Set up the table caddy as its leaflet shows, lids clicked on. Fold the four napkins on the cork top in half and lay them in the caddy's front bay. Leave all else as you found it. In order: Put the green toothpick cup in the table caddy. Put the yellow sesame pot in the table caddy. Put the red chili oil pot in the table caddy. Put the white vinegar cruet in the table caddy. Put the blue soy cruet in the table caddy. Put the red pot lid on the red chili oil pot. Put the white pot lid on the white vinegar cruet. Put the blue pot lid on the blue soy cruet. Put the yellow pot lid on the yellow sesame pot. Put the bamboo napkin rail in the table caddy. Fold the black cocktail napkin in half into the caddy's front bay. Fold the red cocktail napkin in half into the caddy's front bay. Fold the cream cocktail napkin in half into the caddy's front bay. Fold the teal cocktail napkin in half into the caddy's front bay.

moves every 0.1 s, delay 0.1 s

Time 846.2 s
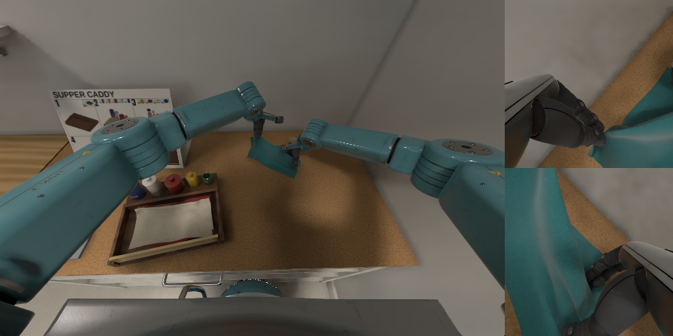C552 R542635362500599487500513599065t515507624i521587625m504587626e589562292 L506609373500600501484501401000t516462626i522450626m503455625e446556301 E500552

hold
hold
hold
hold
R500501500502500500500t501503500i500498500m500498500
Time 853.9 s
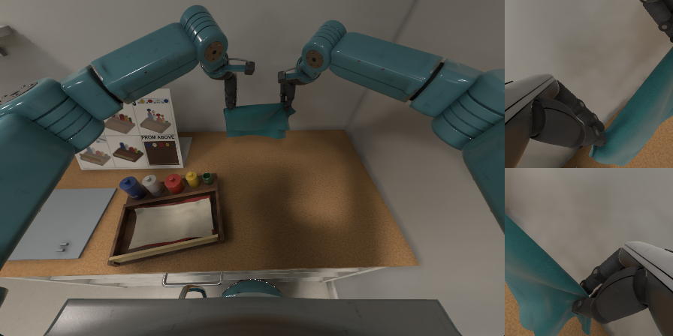C552 R528580374501600500480500598000t516537625i523549625m503545625e584537298 L483574368500600500492500400000t516462626i522450626m503455625e423541301 E500552

R499496500 L499497499
R500499500
hold
hold
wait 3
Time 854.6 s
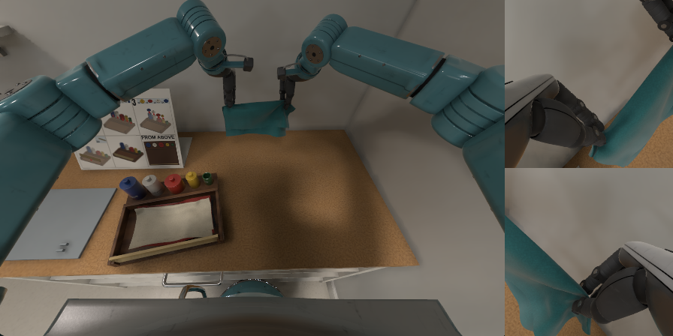C552 R528578374501600500480500598000t516537625i523549625m503545625e584536298 L483572368500600501492501400000t516462626i522450626m503455625e422540301 E500552

B496503500
B489509500
B480516500
B471523500
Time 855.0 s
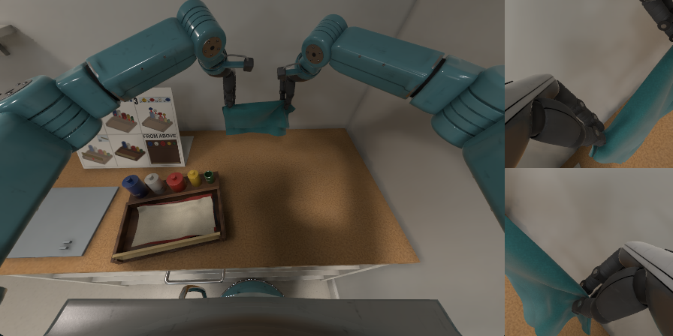C552 R527578374500600500480500598000t516537625i523549625m503545625e584536298 L483573368500600500492500400000t516462626i522450626m503455625e423540302 E500552

B463530500
B457534500
B453537500
B451539500
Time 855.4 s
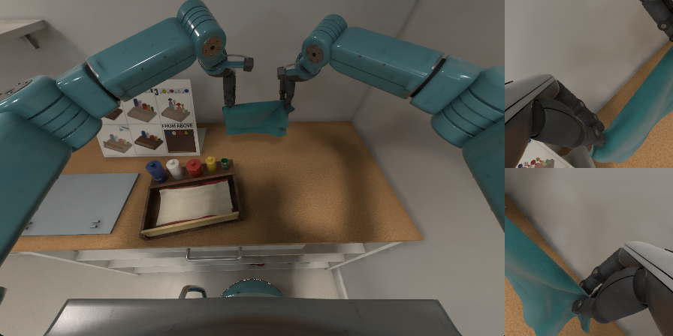C552 R528578374501600500480500598000t516537625i523549625m503545625e586536300 L483573368500600500492500400000t516462626i522450626m503455625e425540304 E500552

B451539500
B453538501
B456536501
B460532500
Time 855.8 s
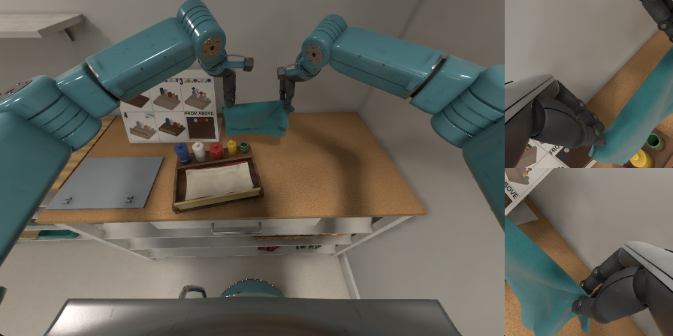C552 R528578374501600500480500598000t516537625i523549625m503545625e586536300 L483572368500600501492501400000t516462626i522450626m503455625e425540304 E500552

B466527500
B473521500
B482514500
B491507500
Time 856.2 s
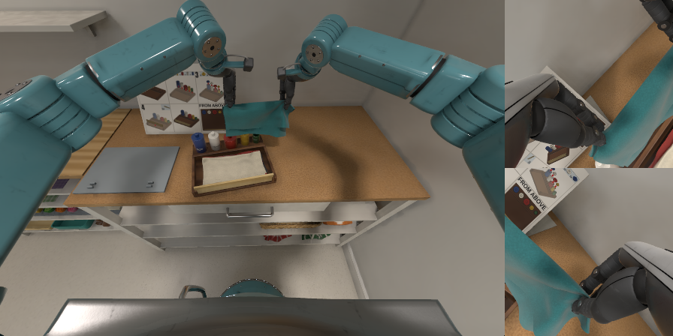C552 R528578374501600501480500598000t516537625i523549625m503545625e585536299 L483572368500600501492501400000t516462626i522450626m503455625e424540303 E500552

hold
hold
hold
hold
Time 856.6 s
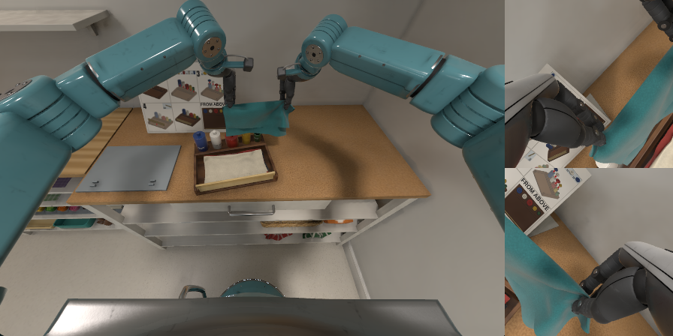C552 R528578374501600500480500598000t516537625i523549625m503545625e583536298 L483573368500600500492500400000t516462626i522450626m503455625e422540301 E500552

hold
hold
hold
hold
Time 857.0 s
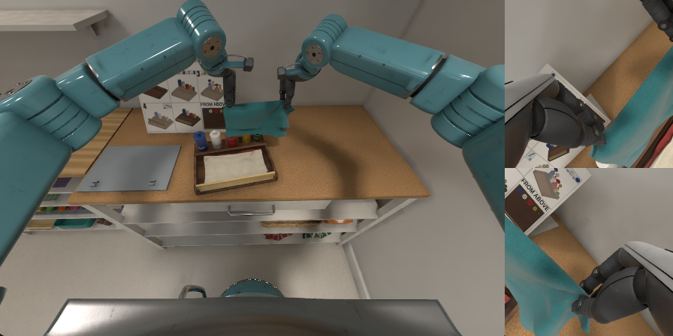C552 R528578374501600500480500598000t516537625i523549625m503545625e584536298 L483572368500600501492501400000t516462626i522450626m503455625e422540301 E500552

hold
hold
hold
hold
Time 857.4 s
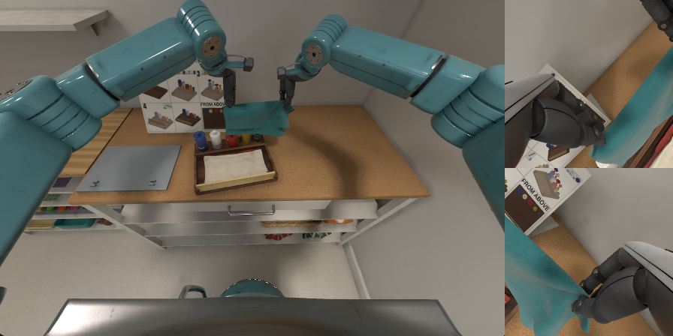C552 R528578374501600500480500598000t516537625i523549625m503545625e584536298 L483572368500600501492501400000t516462626i522450626m503455625e422540301 E500552

hold
hold
hold
hold
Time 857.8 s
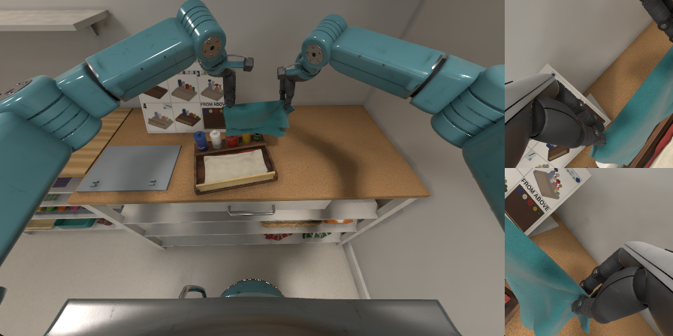C552 R528578374501600500480500598000t516537625i523549625m503545625e584536298 L483572368500600501492501400000t516462626i522450626m503455625e422540301 E500552

hold
hold
hold
hold
hold
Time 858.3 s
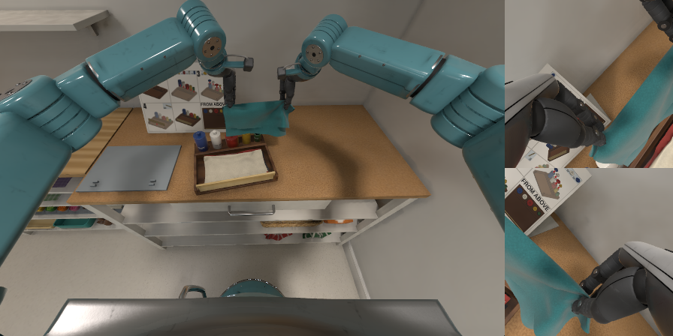C552 R528578374501600500480500598000t516537625i523549625m503545625e584536298 L483572368500600501492501400000t516462626i522450626m503455625e422540301 E500552

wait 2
R498501498 L499501498
R497501495500499499500 L497502495
R494502492501498498500 L494502491500499500500
R492503489501498498500 L491503487500498500500
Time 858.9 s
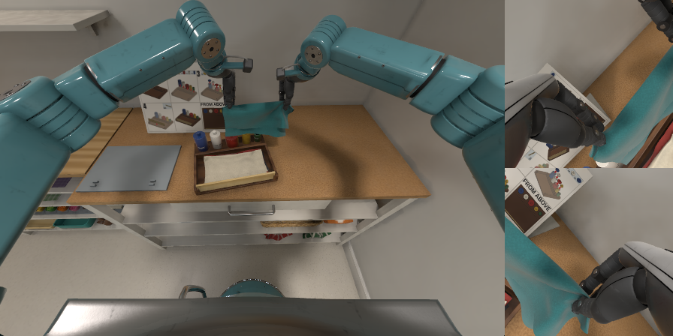C552 R527578373501600500480500598000t516537625i523549625m503545625e584536298 L482573367500600501492501400000t516462626i522450626m503455625e421541301 E500552

R490504486501497497500 L489504484500498500500
R488505483501496496500 L488505481500498500500
R486505481501496496500 L486506478499498500500
R484506480501496496500 L485507477499497500500
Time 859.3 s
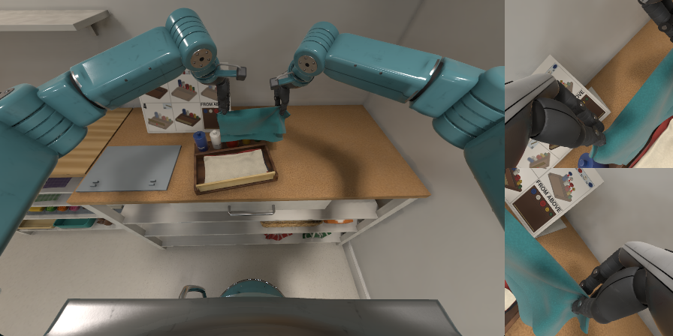C552 R523580367506600502475499597000t516537625i523550625m503545625e584536298 L478574361500600501495501400000t516462626i522450626m503455625e414543299 E500552

R484508480501496496500 L485509477499497500500
R485510480501496496500 L486510477500498500500
R486512480501496496500 L486511477500498500500
R486513481501496496500e494500502 L486513478499498501500e482504490
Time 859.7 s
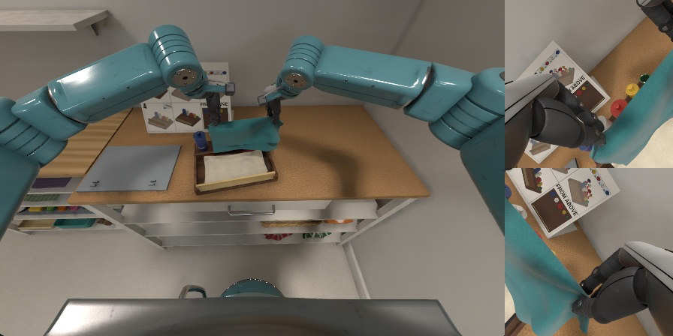C552 R516584358512599505469499595000t516537625i523550625m503545625e583537298 L471579349501600501499501400000t516462626i522450626m503455625e404547294 E500552

R486514482501496496500 L487515479499498501500
R487515483501496497500 L488516480499498500500
R488515484500497497500 L489515482499498500500
R490513486501497497500 L490513484500498500500
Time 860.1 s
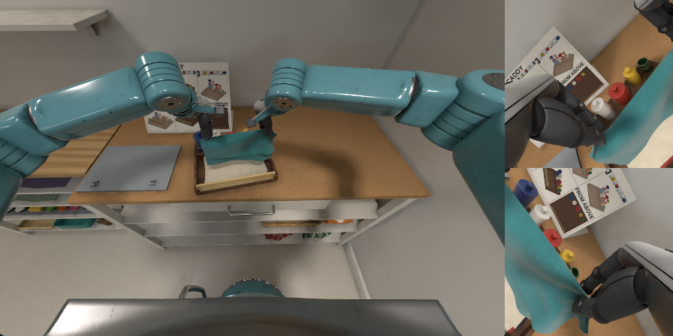C552 R510590350517598508463499593000t516537625i523550625m503545625e580538299 L465585341500600501502501400000t516462626i522450626m503455625e397549289 E500552

R492511489501497498500 L491511487500498500500
R494509491500498498500 L493509489
R495506494 L495507493
R497504496500499499500 L497504496
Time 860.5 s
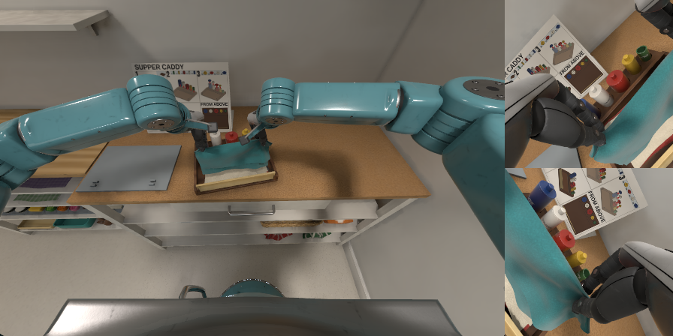C552 R507594346520598509460500592000t516537625i523550625m503545625e577540300 L462589335500600501504501400000t516462626i522450626m503455625e393551287 E500552

R499502498 L498502498
hold
hold
L500500500
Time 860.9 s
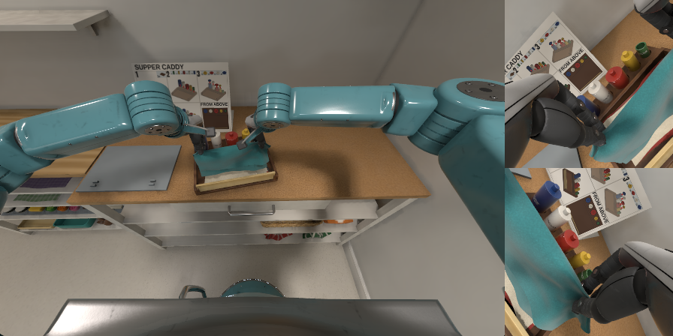C552 R506595345521597509460500591000t516537625i523550625m503545625e577540300 L461590335500600501504501400000t516462626i522450626m503455625e393552286 E500552

hold
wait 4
R501501500 L500501500
R501503500 L500503499
R500505499 L500505499
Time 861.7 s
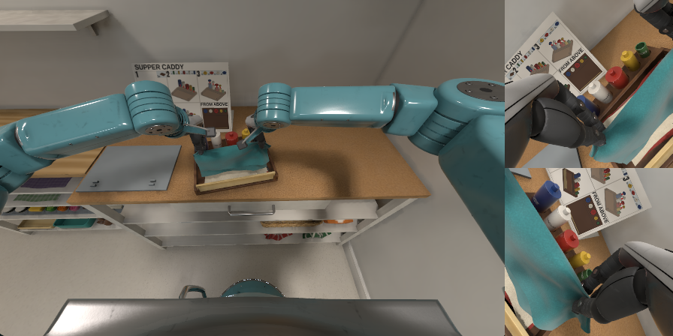C552 R506595345520597509460500592000t516537625i523550625m503545625e577541300 L462590335500600501504501400000t516462626i522450626m503455625e393552286 E500552

R500506499 L500506499500499500500
R500508498 L500508498
R501509498 L500509498
R501511498 L500511498
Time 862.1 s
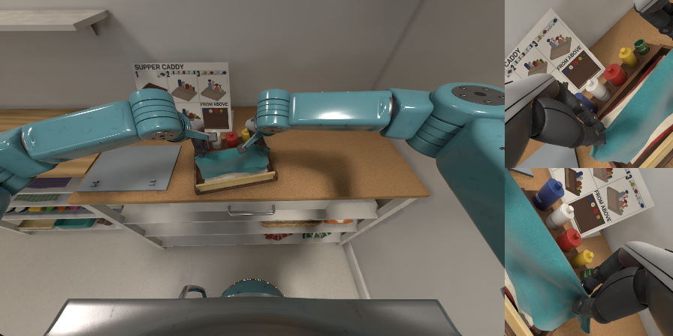C552 R506598345521597509460500591000t516537625i523550625m503545625e577542300 L462593334500600501505501400000t516462626i522450626m503455625e393553286 E500552

R501511499 L500512498
R500511501 L500512500
R499510504 L499511502
R499509506 L499509505
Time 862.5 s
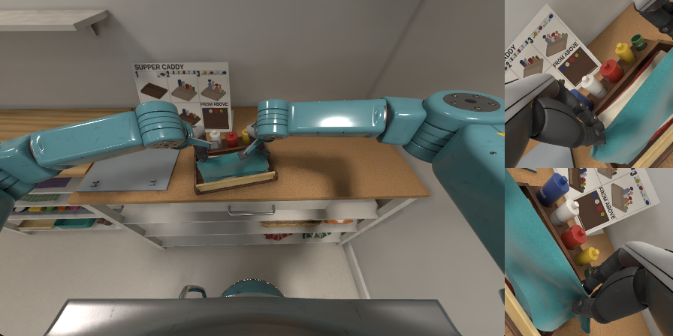C552 R506603345521597509460500592000t516537625i523550625m503545625e577545300 L462598334500600501505501400000t516462626i522450626m503455625e393556285 E500552

R499506507 L498507507
R499505506 L499505507e500498501
R499504504e497499501 L498504505
R499503503 L499502503
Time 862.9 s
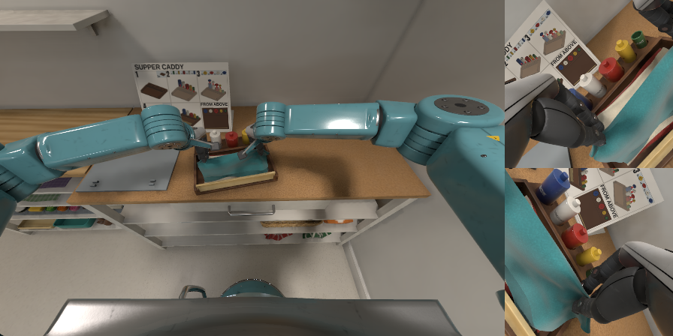C552 R506605347521597509460500592000t516537625i523550625m503545625e575546300 L461601336500600501505501400000t516462626i522450626m503455625e393556285 E500552

R500501502 L499502502
hold
hold
hold
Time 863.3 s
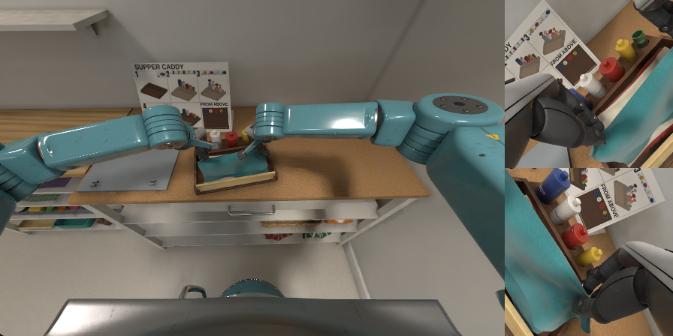C552 R506606348521597509460500592000t516537625i523550625m503545625e575546300 L461602337500600501505501400000t516462626i522450626m503455625e393556285 E500552

hold
hold
R500500499 L500499499
R501499498 L500497498
R501499496 L501496496
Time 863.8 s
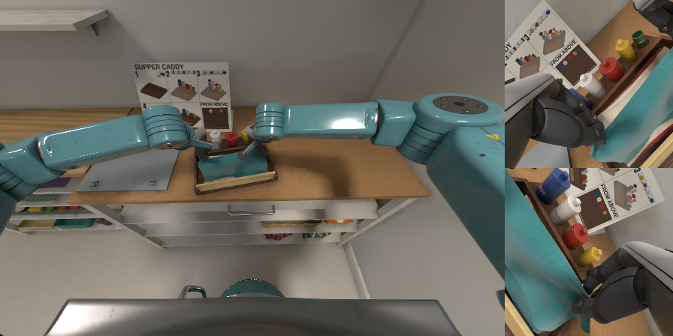C552 R506606347521597509460500591000t516537625i523550625m503545625e575546300 L461601337500600501505501400000t516462626i522450626m503455625e393556285 E500552

R502499494 L501496493
R502499492 L502497490
R502499490 L502499488
R502500490 L502500488
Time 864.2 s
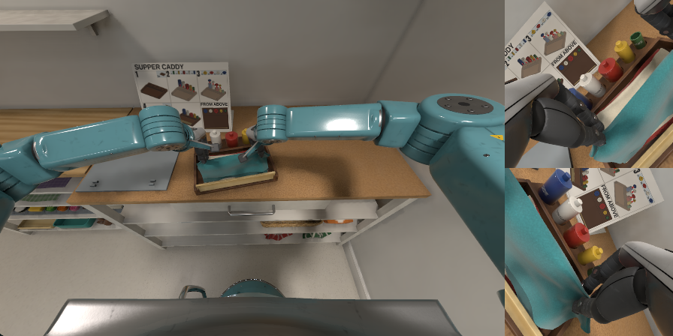C552 R506605345520597509460500591000t516537625i523550625m503545625e577546300 L462600333500600501505501400000t516462626i522450626m503455625e393556285 E500552

R503501490 L502500488
R503501491 L502500490
R502500493 L502500492
R501500495 L501500494
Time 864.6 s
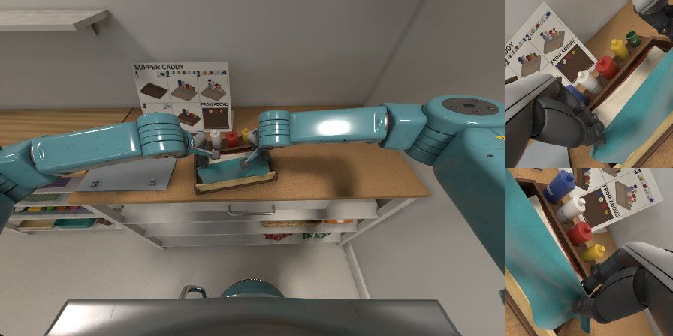C552 R507605340520597509460500591000t516537625i523550625m503545625e578546299 L463600329500600501505501400000t516462626i522450626m503455625e392557284 E500552

L501500496
R500501499 L500501499
R500502501 L500503501
R500504502 L499505502
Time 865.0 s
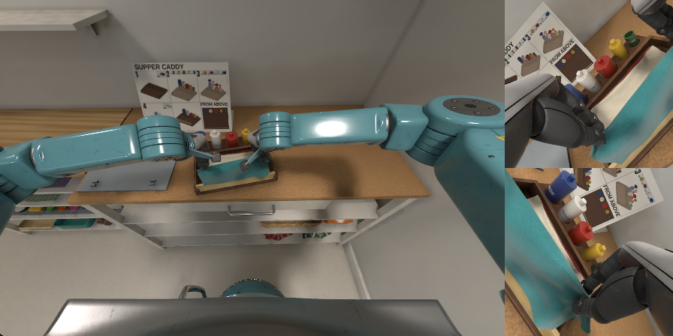C552 R507606340520597509460500592000t516537625i523550625m503545625e579546299 L463600328500600501505501400000t516462626i522450626m503455625e393557284 E500552

R500505503 L499506503
R499506505 L498506506
R498506507 L498506509
R498506509 L497507511
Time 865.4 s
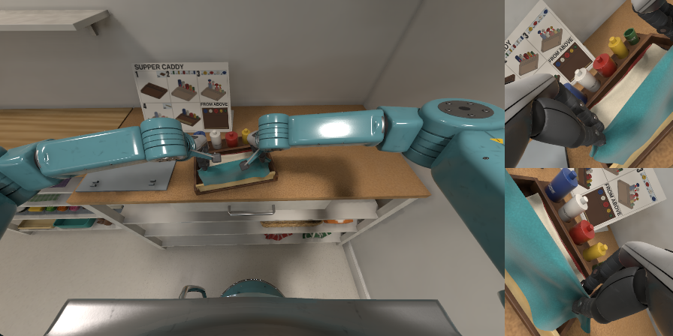C552 R507608341521597509460500592000t516537625i523550625m503545625e578547299 L462603330500600500505500400000t516462626i522450626m503455625e393558284 E500552

R499506510 L497507512
R499506510499500500500 L497507513
R498506509 L497507512
R498506509498500499500e492499502 L497507511
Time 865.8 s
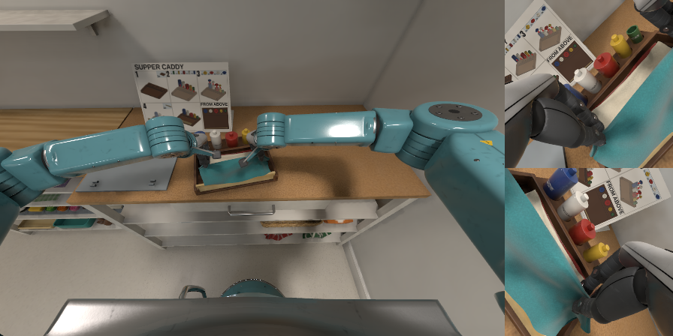C552 R506611346521598508460501592000t516537625i523550625m503545625e576549299 L461606335500600500505500400000t516462626i522450626m503455625e393559284 E500552

R498506508498500499500 L498507509
R499504507498500499500 L498505507
R499504505498500499500 L499504506
R499502503 L499503505
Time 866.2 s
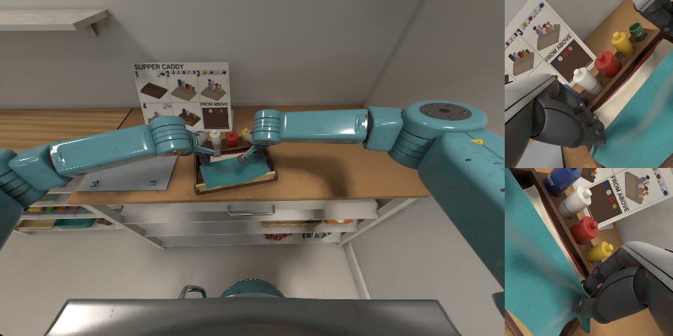C552 R506612348522597505460504591000t516537625i523550625m503545625e573549300 L461608338500600500505500400000t516462626i522450626m503455625e394560284 E500552

R500502502
L499501501e500496501
hold
hold
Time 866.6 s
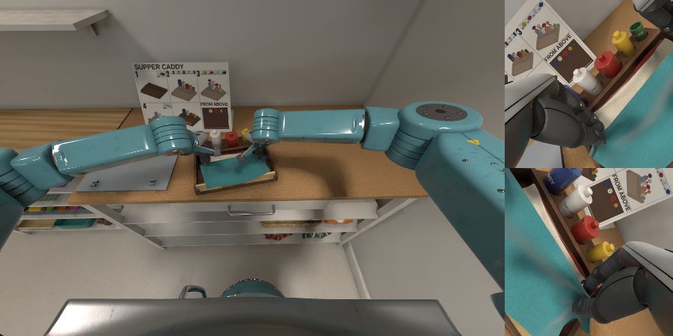C552 R505613349522597505460505591000t516537625i523550625m503545625e572549300 L460609339500600501505501400000t516462626i522450626m503455625e394560285 E500552

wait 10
R500500500
hold
hold
hold
hold
R500501501499500500500 L500501501
R500502502499500499500 L500502502
R499503503499500499500 L499504504
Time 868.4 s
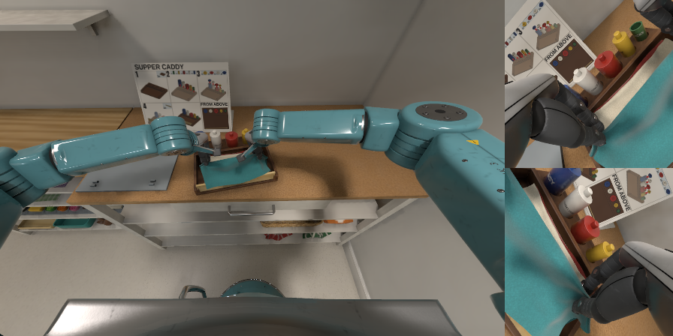C552 R505613349522597504460505591000t516537625i523550625m503545625e572549300 L460609340500600501505501400000t516462626i522450626m503455625e394559285 E500552

R499505504498500499500 L498506506
R499506505 L498508508
R499507506498500499500 L498509509
R499508508497500499500 L498510510
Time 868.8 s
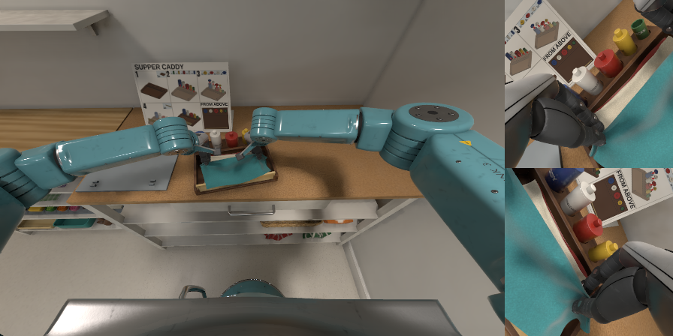C552 R505615351524597502460508591000t516537625i523550625m503545625e570550300 L460611342500600500505500400000t516462626i522450626m503455625e395560285 E500552

R498509508497500499500 L497511511499500500500
R498509508497500499500 L497512512
R498509508496500498500 L497511512
R498508509496500498500 L497511512500500500500
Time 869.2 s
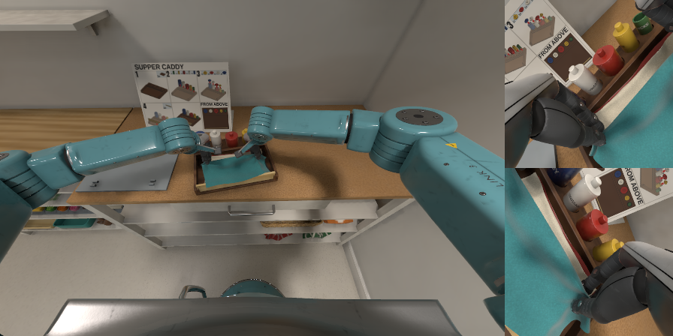C552 R504619354526597497460514591000t516537625i523550625m503545625e564552301 L459617347500600499505499400000t516462626i522450626m503455625e397562286 E500552

R498508509496500498500 L498511512499500500500
R499508510496500498500 L498512512
R498508509496500498500 L497511512499500500500
R498507508497500499500 L497510511
